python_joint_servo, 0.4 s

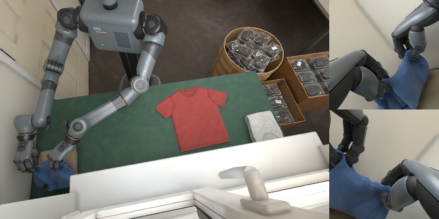R joints 35 33 -20 75 31 -28 11, 802 -263 115, 57 12 -81, 79 18 58, 3, tips 17 42 121, 25 61 125, 6 60 125, -13 53 121. L joints 60 3 -54 49 -11 -28 67, 772 -157 122, 54 -24 -81, -74 33 -59, 1, tips 16 -41 122, 25 -58 125, 6 -59 126, -13 -52 122. Torso joints 579. Base. Camera 768 350 974, -37 -4 -93, -13 99 1
right.servo_j([0.619, 0.580, -0.341, 1.316, 0.536, -0.493, 0.193])
right.gripper.move(0.003)
right.move_thumb(0.017, 0.042, 0.121)
right.move_index(0.025, 0.061, 0.125)
right.move_middle(0.006, 0.060, 0.125)
right.move_ring(-0.013, 0.053, 0.121)
left.servo_j([1.055, 0.054, -0.937, 0.854, -0.199, -0.490, 1.168])
left.gripper.move(0.001)
left.move_thumb(0.016, -0.041, 0.122)
left.move_index(0.025, -0.058, 0.125)
left.move_middle(0.006, -0.059, 0.126)
left.move_ring(-0.013, -0.052, 0.122)
torso.move(0.579)
base.move(0.000, 0.000, 0.000)

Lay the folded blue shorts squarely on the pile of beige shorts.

right.servo_j([0.610, 0.596, -0.348, 1.333, 0.558, -0.505, 0.184])
right.gripper.move(0.000)
right.move_thumb(0.022, 0.070, 0.106)
right.move_index(0.023, 0.038, 0.115)
right.move_middle(0.006, 0.048, 0.119)
right.move_ring(-0.013, 0.054, 0.121)
left.servo_j([1.054, 0.058, -0.947, 0.875, -0.162, -0.517, 1.140])
left.gripper.move(0.000)
left.move_thumb(0.021, -0.073, 0.105)
left.move_index(0.023, -0.035, 0.114)
left.move_middle(0.006, -0.046, 0.119)
left.move_ring(-0.013, -0.050, 0.121)
